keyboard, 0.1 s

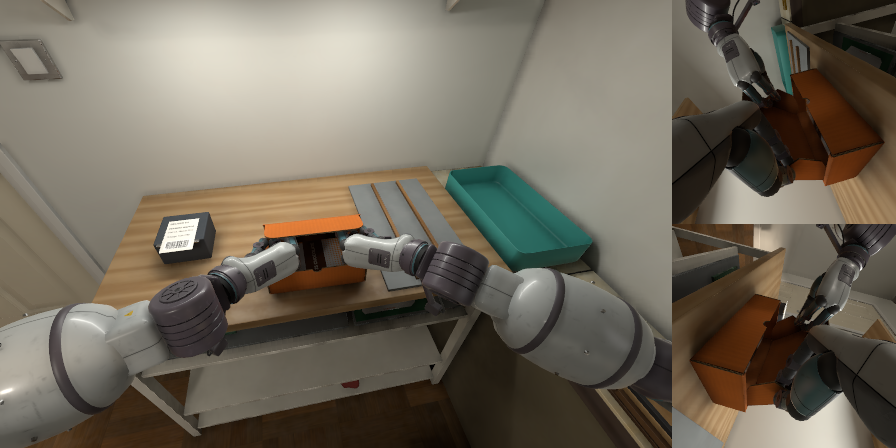R 43 463 488, -15 33 93, -99 -8 -13, 0, tips 21 40 152, 31 57 153, 6 59 153. L -137 454 449, -22 33 92, -96 8 -26, 0, tips 23 -40 152, 29 -58 153, 6 -58 153. Base. Head -11 42. Camera 597, 0 67 74, 100 0 0

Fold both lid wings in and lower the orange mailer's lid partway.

R> d1 L> f1
